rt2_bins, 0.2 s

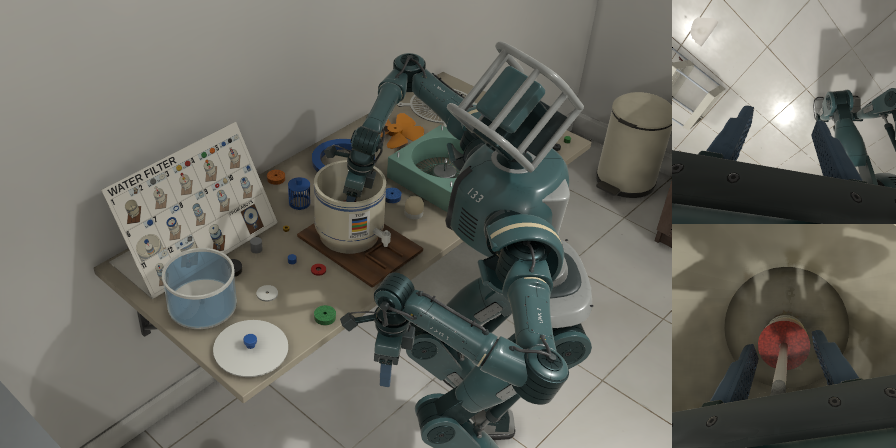R 374 -240 837, 17 -4 -98, -26 -97 0, 60. L 339 397 926, 1 0 -100, -26 -97 0, 64. Base. Camera 513 1569 2297, -4 -76 -64, -100 5 0

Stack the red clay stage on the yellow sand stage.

0 128 128 128 128 128 128 106 128 128 128 128 128 128 106 128 128 128
